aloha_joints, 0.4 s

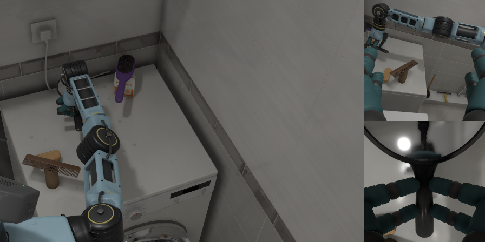R joints 77 22 -55 24 -124 83 -80, 666 -360 85, 13 -3 -99, -21 -98 0, 9, tips 19 -13 107, 19 13 108, -19 14 107, -19 -15 107. L joints 40 29 -13 100 -63 81 -121, 465 71 351, -9 -99 -9, -96 6 28, 112, tips 19 66 131, 19 -66 131, -19 -66 131, -19 66 131. Torso joints 720. Camera -547 -11 1521, 56 -35 -75, -42 -90 11
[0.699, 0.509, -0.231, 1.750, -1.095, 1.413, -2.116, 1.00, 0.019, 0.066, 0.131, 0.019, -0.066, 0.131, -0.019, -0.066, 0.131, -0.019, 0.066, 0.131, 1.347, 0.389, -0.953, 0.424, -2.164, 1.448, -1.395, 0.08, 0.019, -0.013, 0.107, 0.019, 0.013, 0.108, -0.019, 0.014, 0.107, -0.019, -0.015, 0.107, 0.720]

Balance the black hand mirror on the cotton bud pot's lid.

[0.699, 0.509, -0.231, 1.750, -1.095, 1.414, -2.117, 1.00, 0.019, 0.066, 0.131, 0.019, -0.066, 0.131, -0.019, -0.066, 0.131, -0.019, 0.066, 0.131, 1.345, 0.387, -0.954, 0.419, -2.165, 1.440, -1.396, 0.10, 0.019, -0.015, 0.107, 0.019, 0.015, 0.108, -0.019, 0.016, 0.107, -0.019, -0.017, 0.107, 0.720]
